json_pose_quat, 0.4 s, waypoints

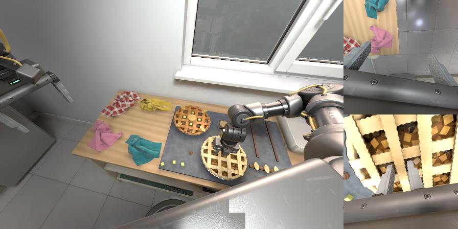R 329 -351 62, 0 0 -100, -48 -88 0, 26. L 438 239 469, 1 0 -100, -70 71 0, 110. Base. Head -16 50. Camera 124 -22 732, 62 -18 -77, -28 -96 0
{"right": {"position": [0.329, -0.351, 0.062], "rotation": [0.000, -0.969, 0.248, 0.001], "gripper": 0.026}, "left": {"position": [0.438, 0.239, 0.469], "rotation": [0.003, -0.381, 0.925, 0.000], "gripper": 0.110}, "base": [0.000, 0.000, 0.000], "head": [-0.279, 0.873]}

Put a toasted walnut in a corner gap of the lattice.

{"right": {"position": [0.330, -0.352, 0.068], "rotation": [-0.001, -0.967, 0.255, 0.001]}, "left": {"position": [0.437, 0.240, 0.469], "rotation": [0.005, -0.378, 0.926, 0.003]}, "base": [0.000, 0.000, -0.001], "head": [-0.281, 0.871]}
